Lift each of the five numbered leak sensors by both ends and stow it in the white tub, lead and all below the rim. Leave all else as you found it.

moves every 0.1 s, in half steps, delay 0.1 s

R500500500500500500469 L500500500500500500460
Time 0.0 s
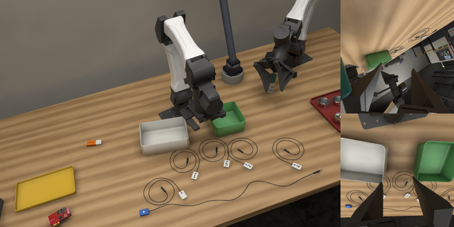C545 R505703440500600502590499543075 L582704472451546426556451433075

L499474492500500500460
L499436478500500500461
R506502497498498498500 L497416470500494502500
R515502490498496498500 L500428474504484501500
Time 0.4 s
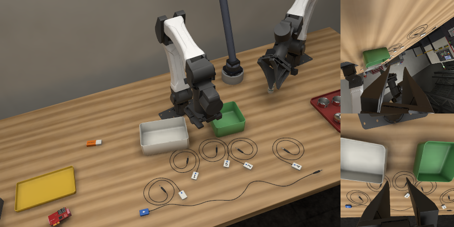C545 R506703440500600501590499543044 L582694468452546425557452434034

R526506484495492497500 L501458478511476502500
R535508476493490493500 L504482473515468504500
R546508470491488491500 L501496467517464505500
R553510463488486490500 L498504464515464506500
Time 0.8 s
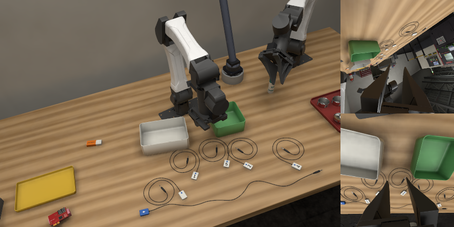C545 R510704437503600498588498548044 L582689464464551422569457441034

R559510460488484490500 L500512460513464508500
R562512458488484488500 L501522455514464510500
R568512455488482486500 L499528454514464510500
R571514452488482486500 L502532451514462510500
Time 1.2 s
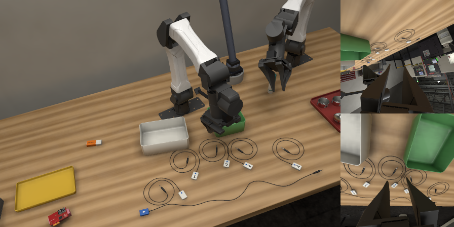C545 R521706429511599491582496557044 L582692456480557420584467456034

R573514450488480486500 L504536451512460510500
R575516450487480484500 L506538450512460512500
R577516449487480482500 L506540448510462513500
R577514449489480481500 L504538447510462513500
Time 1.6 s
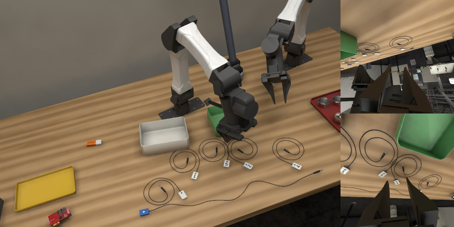C545 R535709420522596485574494567044 L583699446497562422595477477034

R577514449489480483500 L504540449510462513500
R575514452489480483500 L504540449508462513500
R575514452491480481500 L506540448508460513500
R573514452491480481500 L504538449508460513500
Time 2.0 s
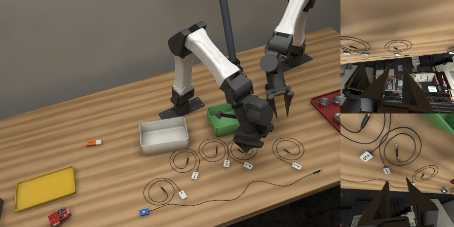C545 R550712410535592482563491577044 L583706436510567426599486501034

R571514452491480481500 L504536451508462513500
R570514455493482483500 L503534455508462511500
R566512457493484483500 L503532457506460511500
R562512460496484485500 L502532459506460511500
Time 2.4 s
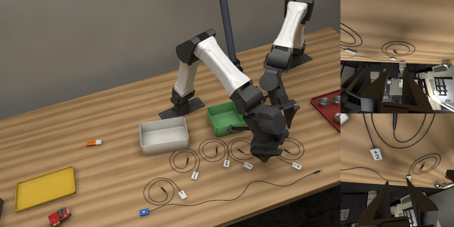C545 R563715401548586483552488584044 L583712426522572434596495527034

R559510464496484485500 L502530463506460513500
R554510467496486486500 L503528467504460514500
R545508475496488488500 L504524473502462512500
R537508480497492492500 L503522479502468510500
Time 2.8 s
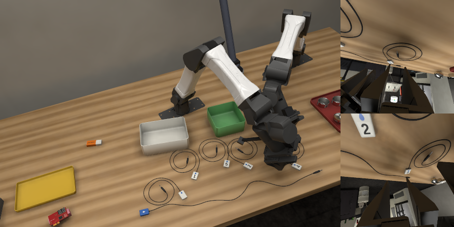C545 R573716395557581485543486589044 L583717419532576443586502551034

R526506486499494494500 L502516488501478506500
L503510493
hold
L504502497502498500500
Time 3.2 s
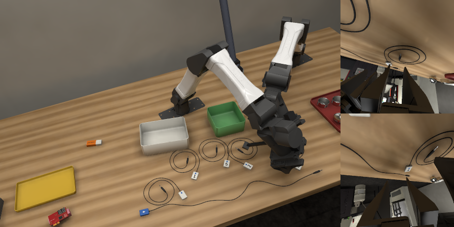C545 R577717392560579486540485590044 L583719417535577447579506561034

hold
hold
L504510499
L508530499
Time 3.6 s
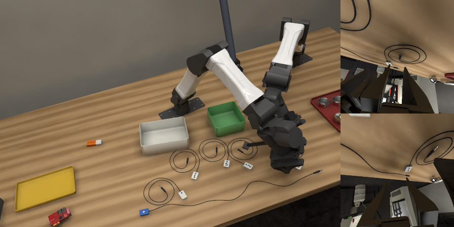C545 R577717392560579486540485590044 L583719417536577448579505561034

L512552498
L512556500
L506542501
hold
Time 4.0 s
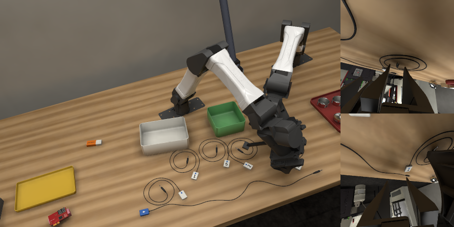C545 R577717392560579486540485590044 L584726416536577448578505562034

L500514500
hold
hold
L502514500502500500466
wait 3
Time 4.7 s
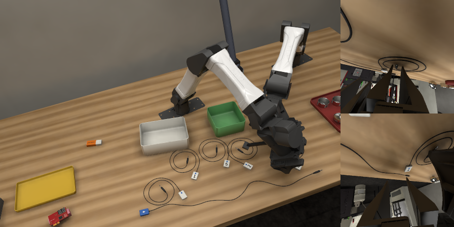C545 R577717392560579486540485590044 L585727417537577448578504562005

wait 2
L498504498
L498486498
R508502501498502500500 L504474501498506502500
R517502503496508501500 L509474509492516503500
